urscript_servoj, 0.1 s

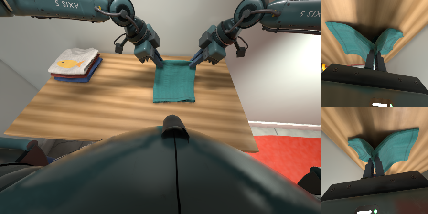R joints 111 40 -113 99 -66 49 -44, 515 -85 880, 19 48 -86, -97 -2 -23, 7. L joints 113 33 -115 100 -69 45 -35, 507 44 880, 21 -47 -86, 97 1 23, 7. Torso joints 256. Base. Head 5 56. Camera 100 6 1172, 56 5 -83, 9 -100 0
servoj([1.9305, 0.6934, -1.9679, 1.7220, -1.1583, 0.8551, -0.7724]) # right
rq_move(238) # right
servoj([1.9657, 0.5846, -2.0035, 1.7432, -1.2019, 0.7866, -0.6102]) # left
rq_move(238) # left
set_torso([0.256])
set_base([0.000, 0.000, 0.0000])
set_head([0.0870, 0.9780])

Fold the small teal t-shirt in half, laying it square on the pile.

servoj([1.9533, 0.6862, -1.9520, 1.6972, -1.1832, 0.8463, -0.7832]) # right
rq_move(242) # right
servoj([2.0008, 0.5703, -2.0067, 1.7096, -1.2016, 0.7781, -0.6325]) # left
rq_move(242) # left
set_head([0.0862, 0.9762])
